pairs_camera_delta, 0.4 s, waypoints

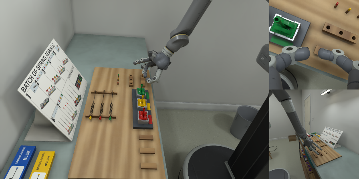R 62 -60 1133, -59 72 38, -34 -64 69, 14, tips 0 -20 158, 30 125 157, 0 17 160, -30 123 159. Base. Camera 708, 8 -79 -60

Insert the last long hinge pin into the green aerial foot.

position x=-8 y=-42 z=+66 rotation rx=+5.0 ry=+17.9 rz=-17.2 grip=+1 thumb thumb_x=+0 thumb_y=+0 thumb_z=+0 middle middle_x=+0 middle_y=-1 middle_z=+0 ring ring_x=+0 ring_y=+2 ring_z=-2 | base forward=+0 left=+0 turn_left=+0.0
